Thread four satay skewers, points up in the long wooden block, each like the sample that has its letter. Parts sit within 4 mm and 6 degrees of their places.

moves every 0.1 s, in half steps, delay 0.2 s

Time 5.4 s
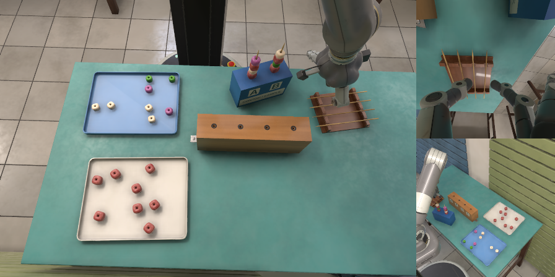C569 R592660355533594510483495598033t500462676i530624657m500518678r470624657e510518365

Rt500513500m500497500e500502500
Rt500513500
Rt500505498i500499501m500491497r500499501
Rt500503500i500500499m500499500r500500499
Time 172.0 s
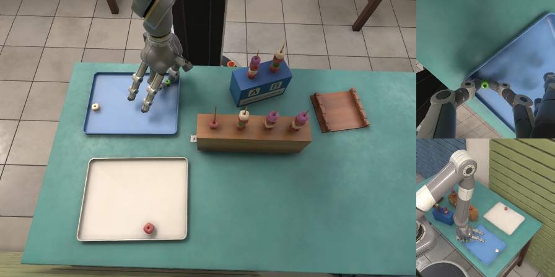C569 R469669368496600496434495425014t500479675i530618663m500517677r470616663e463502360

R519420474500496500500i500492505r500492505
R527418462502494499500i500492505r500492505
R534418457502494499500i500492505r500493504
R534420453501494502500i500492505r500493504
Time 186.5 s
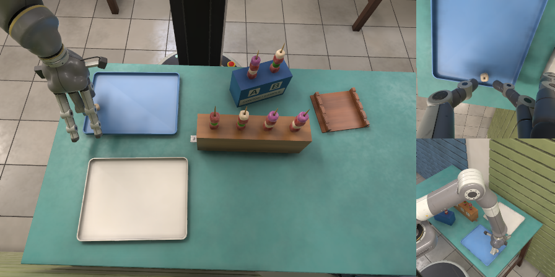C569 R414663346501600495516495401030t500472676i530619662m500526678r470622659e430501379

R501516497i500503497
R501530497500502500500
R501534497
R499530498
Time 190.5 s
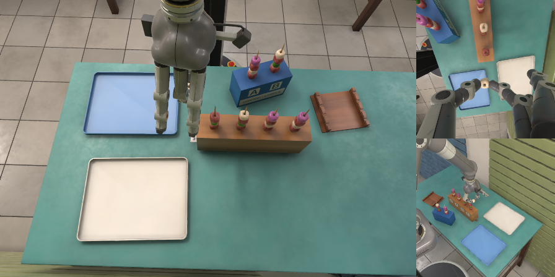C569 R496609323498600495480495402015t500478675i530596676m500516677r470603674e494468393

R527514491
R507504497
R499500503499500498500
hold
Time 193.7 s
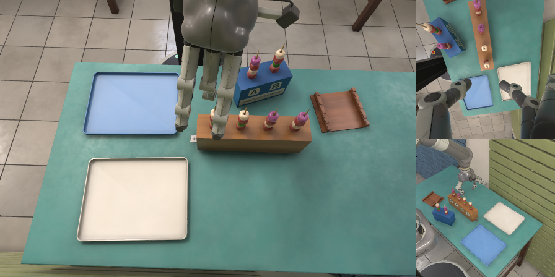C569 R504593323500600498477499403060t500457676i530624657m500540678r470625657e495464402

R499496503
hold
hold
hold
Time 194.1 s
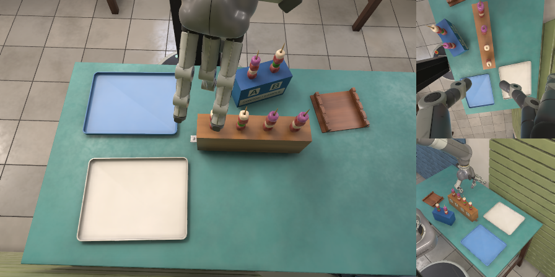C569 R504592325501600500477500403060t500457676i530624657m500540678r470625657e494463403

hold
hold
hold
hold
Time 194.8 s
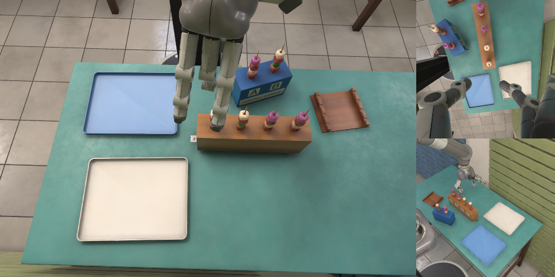C569 R504592325501600500477500403060t500457676i530624657m500540678r470625657e494463403

done
